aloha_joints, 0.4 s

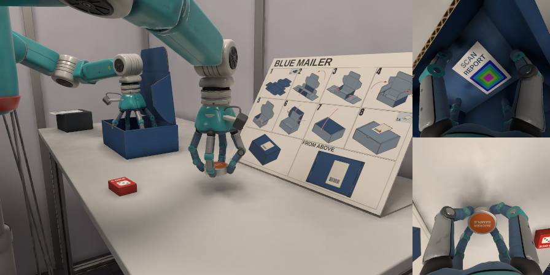R joints 52 76 -69 97 -95 70 84, 437 -431 47, 1 1 -100, -62 78 0, 43, tips 0 -26 123, 29 0 122, 0 30 123, -27 0 123. L joints 59 18 -59 85 -123 96 158, 448 40 43, 4 0 -100, 2 100 0, 123, tips 0 70 123, 69 0 123, 0 -67 123, -69 0 123. Torso joints 520. Base. Camera 74 -947 244, 54 82 -21, 83 -55 -2
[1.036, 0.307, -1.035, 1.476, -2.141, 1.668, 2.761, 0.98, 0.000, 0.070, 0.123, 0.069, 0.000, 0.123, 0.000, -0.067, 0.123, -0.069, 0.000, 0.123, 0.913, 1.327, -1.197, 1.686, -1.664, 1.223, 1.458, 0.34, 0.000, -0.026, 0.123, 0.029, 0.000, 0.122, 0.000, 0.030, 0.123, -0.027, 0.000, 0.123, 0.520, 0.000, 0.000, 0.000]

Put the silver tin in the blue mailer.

[1.095, 0.351, -0.977, 1.624, -2.092, 1.779, 2.839, 0.88, 0.000, 0.063, 0.123, 0.062, 0.000, 0.124, 0.000, -0.062, 0.123, -0.063, 0.000, 0.123, 0.973, 1.369, -1.165, 1.903, -1.660, 1.314, 1.649, 0.22, 0.000, -0.009, 0.115, 0.006, 0.000, 0.112, 0.000, 0.004, 0.111, -0.003, 0.000, 0.111, 0.520, 0.000, 0.000, 0.000]
